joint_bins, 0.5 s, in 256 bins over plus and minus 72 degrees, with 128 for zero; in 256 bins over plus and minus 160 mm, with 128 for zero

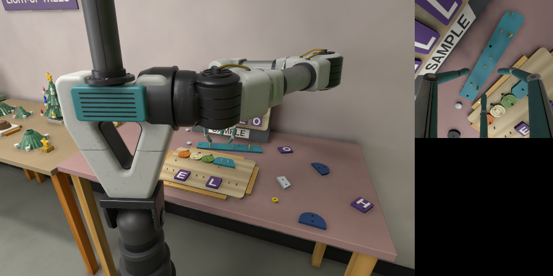R joints 98 56 -99 107 -91 84 57, 487 -216 54, 0 -1 -100, -99 11 -1, 79, tips 0 -46 200, 39 23 199, -39 23 199. Torso joints 293. Base. Camera -444 -214 546, 88 5 -47, 5 -100 -1

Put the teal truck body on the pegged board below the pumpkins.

122 127 126 126 124 123 126 115 128 128 128 128 128 128 128 128 128 128 128 128 128
